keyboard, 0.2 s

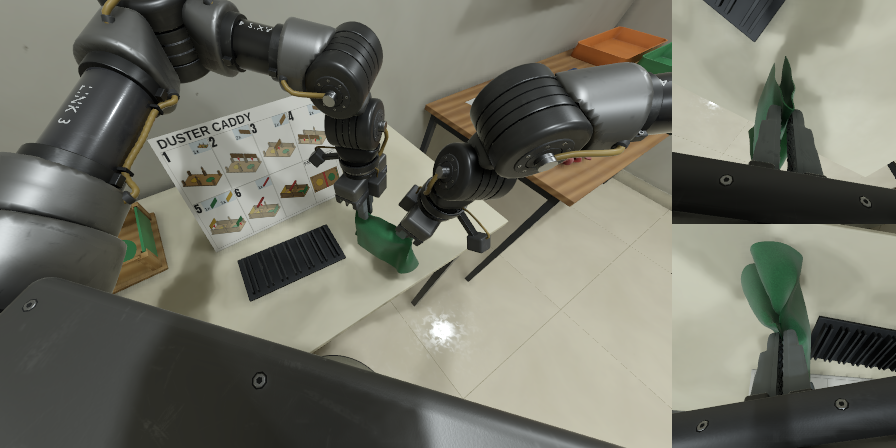R 138 421 279, -17 96 21, -61 7 -79, 2. L 64 423 333, 17 99 -3, 57 -8 82, 8. Head 15 55. Camera 593, 0 82 58, 100 0 0

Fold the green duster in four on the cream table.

R> x2 L> x3
